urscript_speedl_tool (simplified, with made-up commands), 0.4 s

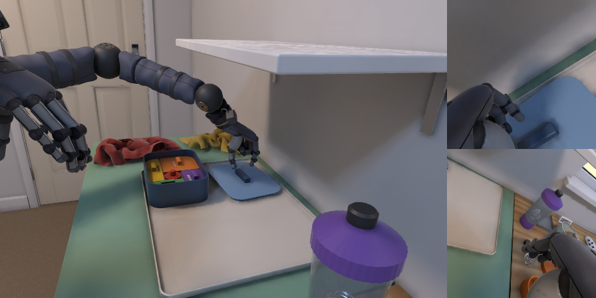R -241 157 363, 0 100 0, 100 0 -6, 96, tips 15 -12 123, 21 106 124, 4 106 125, -13 107 122, -28 104 102. L 68 351 785, 0 100 0, -92 0 -40, 26, tips 15 -18 124, 15 -75 126, 6 -43 74, -10 -40 66, -21 -39 60. Camera 412, 1 36 93, 100 -3 0

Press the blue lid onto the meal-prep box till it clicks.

right: speedl(in_tool([0.000, 0.000, 0.000, 0.00, 0.00, 0.00]), a=5)
right: rq_move(0)
right: set_thumb([0.000, 0.000, 0.000])
right: set_index([0.000, 0.000, 0.000])
right: set_middle([0.000, 0.000, 0.000])
right: set_ring([0.000, 0.000, 0.000])
right: set_little([0.000, 0.000, 0.000])
left: speedl(in_tool([0.000, 0.000, 0.016, 0.00, 0.00, 0.00]), a=5)
left: rq_move(204)
left: set_thumb([-0.001, -0.010, 0.000])
left: set_index([0.000, 0.016, 0.000])
left: set_middle([0.000, 0.000, 0.000])
left: set_ring([0.000, 0.000, 0.000])
left: set_little([0.000, 0.000, 0.000])
